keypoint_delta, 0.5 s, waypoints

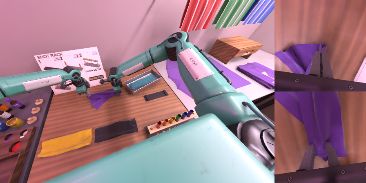R -163 580 469, -10 99 11, -29 -14 95, 25. L -364 551 423, 6 100 2, -30 0 95, 2. Base. Camera 1417, 0 77 64, 100 0 0

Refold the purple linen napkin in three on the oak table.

R517501471499502502497498510 L500500500499500504501500496 B500500500
